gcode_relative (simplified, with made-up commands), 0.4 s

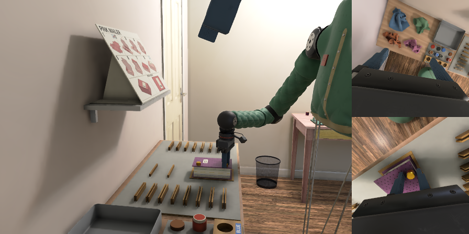R 484 -217 84, 0 0 -100, 39 92 0, 33. L 587 761 604, 36 2 -93, 4 -100 0, 110. Base. Camera 599 1050 573, 9 -97 -21, -100 -9 -1

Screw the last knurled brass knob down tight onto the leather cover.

T1 G91 G1 X-0.3 Y0.5 Z-0.1 A-0.1 B0.2 C46.5 S32.8
T2 G91 G1 X-0.1 Y0.3 Z-0.2
